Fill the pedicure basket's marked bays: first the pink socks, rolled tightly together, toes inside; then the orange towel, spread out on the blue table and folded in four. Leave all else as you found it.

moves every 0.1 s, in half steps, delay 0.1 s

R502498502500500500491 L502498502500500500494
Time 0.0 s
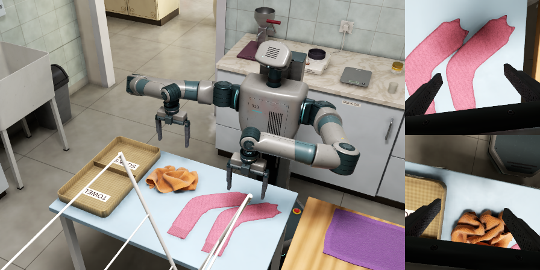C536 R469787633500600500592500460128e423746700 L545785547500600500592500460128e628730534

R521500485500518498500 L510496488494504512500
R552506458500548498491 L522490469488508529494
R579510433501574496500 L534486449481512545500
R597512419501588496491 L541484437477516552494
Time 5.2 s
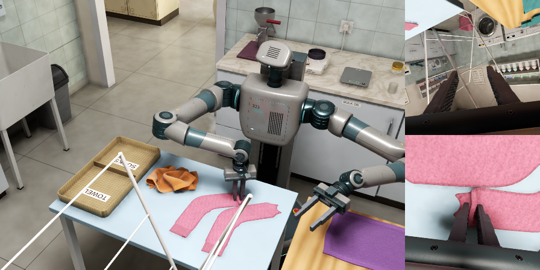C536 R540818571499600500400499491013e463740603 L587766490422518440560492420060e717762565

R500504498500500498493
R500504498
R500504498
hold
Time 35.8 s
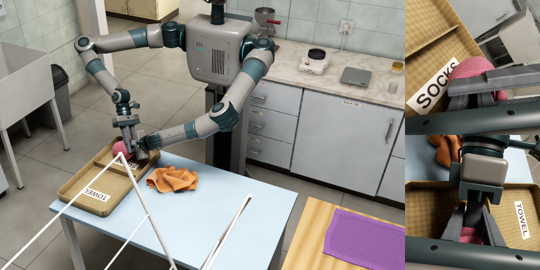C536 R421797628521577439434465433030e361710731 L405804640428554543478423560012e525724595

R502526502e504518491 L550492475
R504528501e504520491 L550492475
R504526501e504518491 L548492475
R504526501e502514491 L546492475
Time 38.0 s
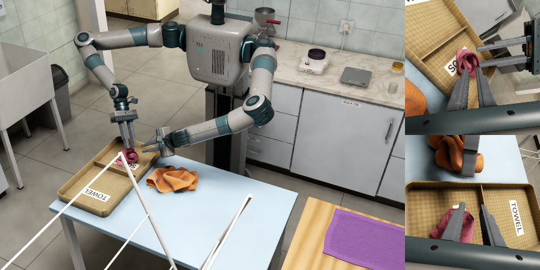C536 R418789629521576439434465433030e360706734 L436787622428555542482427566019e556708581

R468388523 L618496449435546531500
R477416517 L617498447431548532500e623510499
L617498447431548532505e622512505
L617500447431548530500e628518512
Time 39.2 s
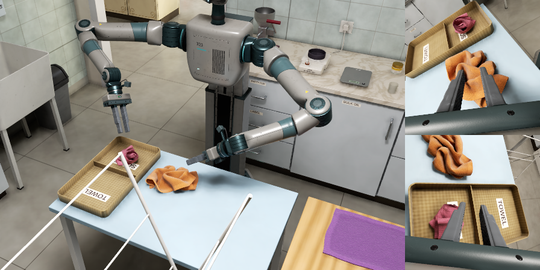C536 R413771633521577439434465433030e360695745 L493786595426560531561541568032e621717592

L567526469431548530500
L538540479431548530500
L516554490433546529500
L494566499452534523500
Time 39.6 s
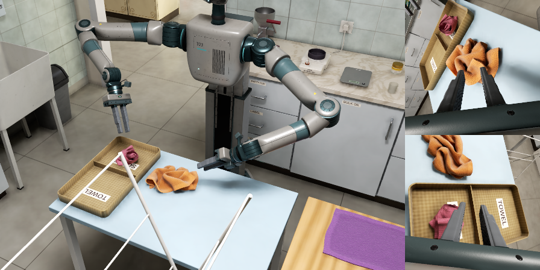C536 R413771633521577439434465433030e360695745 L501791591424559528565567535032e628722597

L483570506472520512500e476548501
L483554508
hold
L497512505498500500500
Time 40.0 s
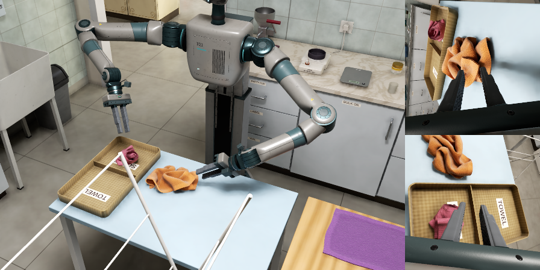C536 R413771633521577439434465433030e360695745 L498801592423558528563576515032e625730598

hold
hold
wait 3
R498498502 L500498502
hold
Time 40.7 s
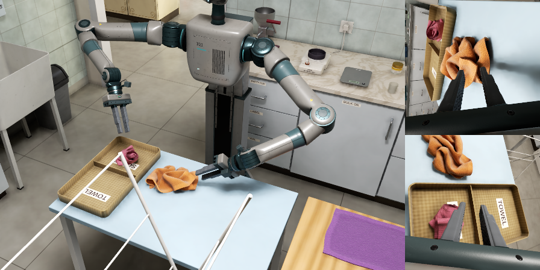C536 R413771633521577439434465433030e360695745 L498802592423558527563576515032e625731598

hold
hold
hold
L481514508
L462528515
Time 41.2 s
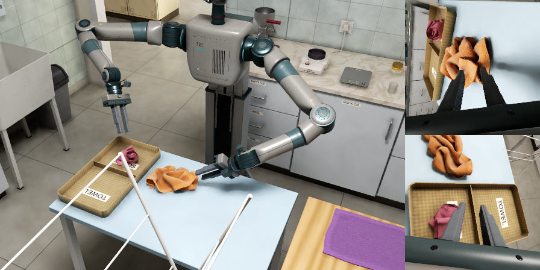C536 R413771633521577439434465433030e360695745 L498802592423558527563577515032e625731598

L449542522
R500500502 L448542522500500500490
L461532517
L478518511500500500479
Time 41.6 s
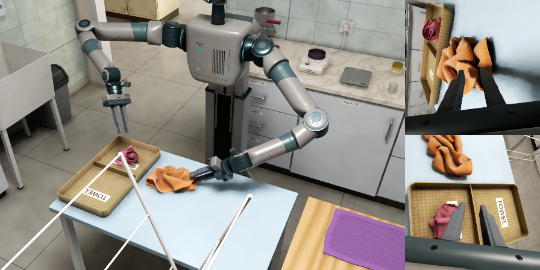C536 R412772633521577439434465433030e360695745 L490809595423558528563576515022e618736596

hold
L497502503500500500494
L498500502500500500494
L497500503
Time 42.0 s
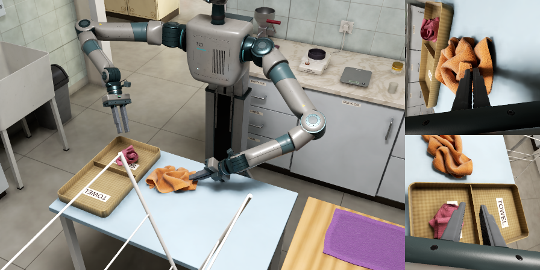C536 R412771633521577439434465433030e360695746 L488810596423558528563576515004e616737596

L498500502
hold
hold
hold
R519482483499496494505 L503464505482526502500
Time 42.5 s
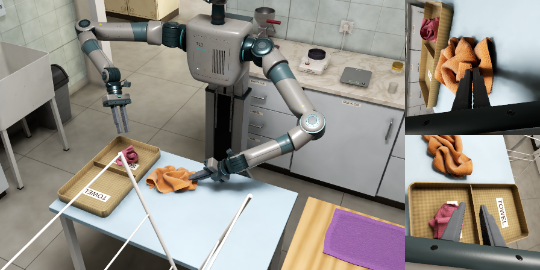C536 R412772633521577439434465433030e360695746 L488810596423558528563576515004e616737596

R535466463500492490511e500476453 L506430507464554502500e480460476
R547454446501490485500e502468434 L506400507448576506500e472440465
R550450440500488484505e502466428 L510392506440586507500e467432462
R552448439500488482500e505470429 L511390504439588510500e461434464
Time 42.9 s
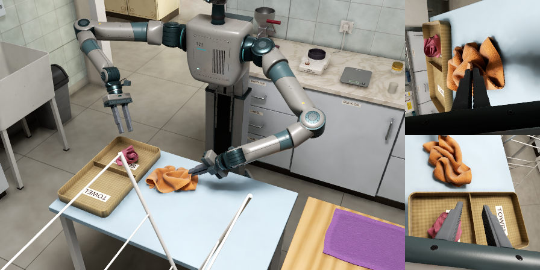C536 R417767627528575440435469431046e360692740 L489800596431563536561577483004e614732593

R552446441500488482505e507474431 L512388499437590512500e462434468
R554446441500488482500e507478431 L511388495438590514500e456438469
R552446441500488482505e509484432 L514388491438592516500e459436472
R554446439498488482500e509490432 L515388482438592518500e459436474
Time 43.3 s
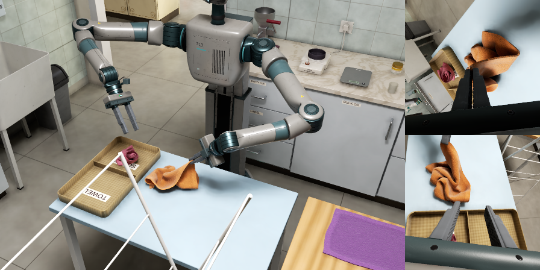C536 R425759618539572443437476426056e360687730 L490782596447573543535565432004e609721588

R552446441498488482505 L515388476439592520500e462436478
R554446441498488482500 L515388468439592522500e467432481
R552446441500488482505 L516388464439592522500
R552446441500488482500 L516388460442592523500
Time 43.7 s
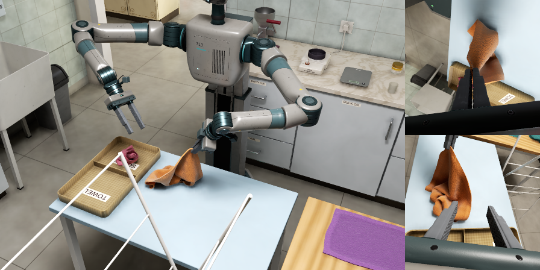C536 R435750606551567447441483421066e363686717 L493762591461583539480534408004e602708584

R552444441500490482506 L517386455442592523500
R553446443500490482500 L518386451444592523500
R554446441500488482505 L517386449443592521500
R552446441500488482500 L517386449445594520500e476438495
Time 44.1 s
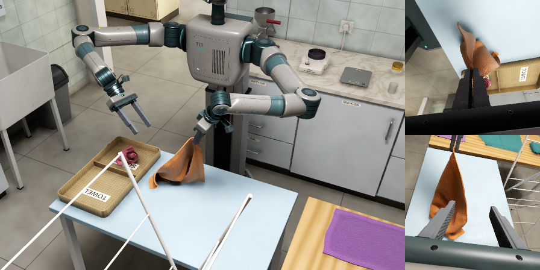C536 R443741597561562450444489418077e365689707 L495745583467590529434501425004e599699582

R552446441498488482504 L515386449445594520500
R553446445498488482500 L515384449447596520500
R556446447498488482500e531516427 L515384449447596520500
R560448450500490482500e532516431 L515384449447598518500
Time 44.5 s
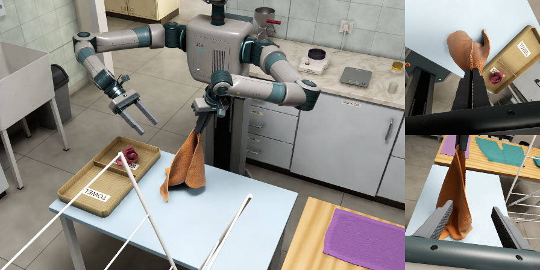C536 R451733587570556455449494414081e369692696 L497726574470594518407476471004e597690582

R565450453500490482503e535518429 L513384450446600516500
R568454456501492485500e536514432 L513382450446600516500
R571456460499492488500e537506436 L513382450446602514500
R574458463498494492500 L512382452445602512500
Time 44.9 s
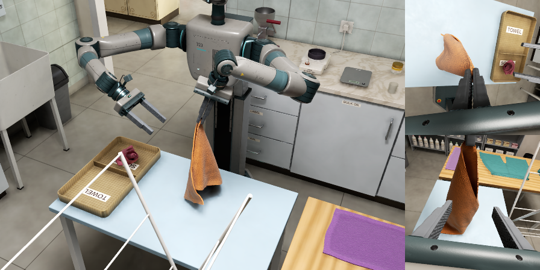C536 R460727580576550459453499412084e373693688 L499710567469595509409467524004e595683582

R572460465499496494500 L510388455445598512500
R552470476 L509418467459572507500
R530484489
hold
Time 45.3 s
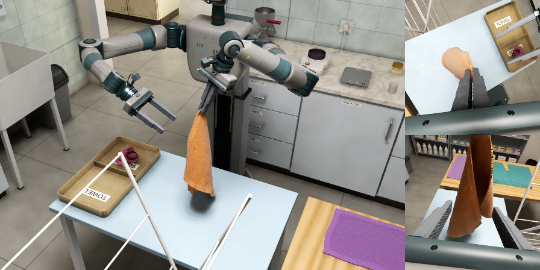C536 R471721575579547461455500411084e380691678 L501694560465594499436477573004e593676583

hold
hold
hold
R500498502
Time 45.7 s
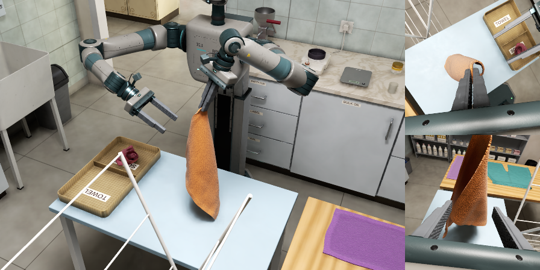C536 R471721575579547460455500411084e380691678 L501693559465594499437478575004e593676583

hold
L499498504
hold
hold
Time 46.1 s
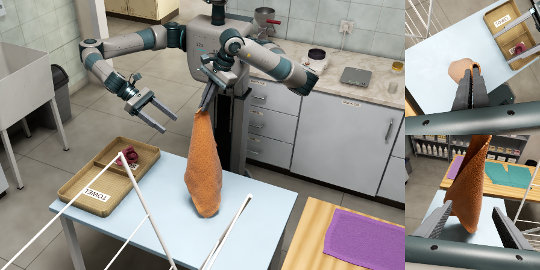C536 R471721574579547460455500411084e380691678 L501693559465594499437478574004e593676583

hold
hold
hold
L501496504
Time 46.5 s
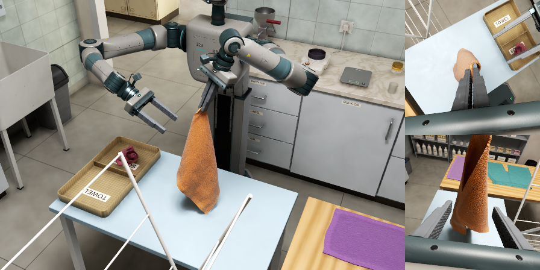C536 R471721574579547460455500411084e380691678 L501693559465594499437478574004e593676583

hold
hold
hold
L501498504
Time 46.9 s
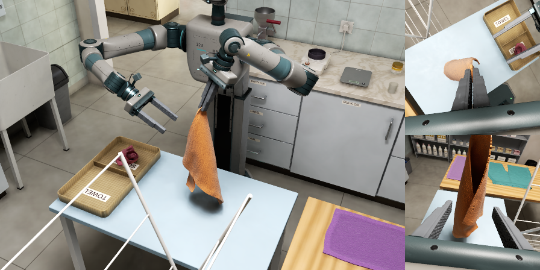C536 R471721574579547460455500411084e380691678 L501693560465594499437478574004e593676583

hold
hold
hold
hold
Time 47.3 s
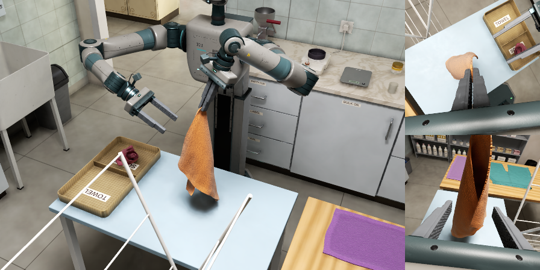C536 R471721574579547460455500411084e380691678 L501693560465594499437478574004e593676583

hold
hold
hold
hold
